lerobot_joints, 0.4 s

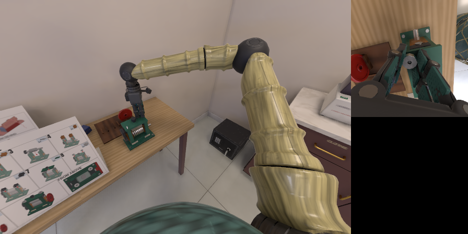R joints 115 22 72 100 113 79 164, 693 62 941, -1 1 -100, -100 2 1, 22. Torso joints 502. Camera 132 -20 1360, 74 -17 -65, -23 -97 0
{"j1.pos": 115.3, "j2.pos": 21.7, "j3.pos": 72.2, "j4.pos": 100.4, "j5.pos": 112.6, "j6.pos": 78.5, "j7.pos": 164.1, "grip.pos": 20, "t1.pos": 502.5}

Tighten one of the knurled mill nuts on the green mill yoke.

{"j1.pos": 115.2, "j2.pos": 21.7, "j3.pos": 72.1, "j4.pos": 100.2, "j5.pos": 112.5, "j6.pos": 78.4, "j7.pos": 164.5, "grip.pos": 31, "t1.pos": 502.4}
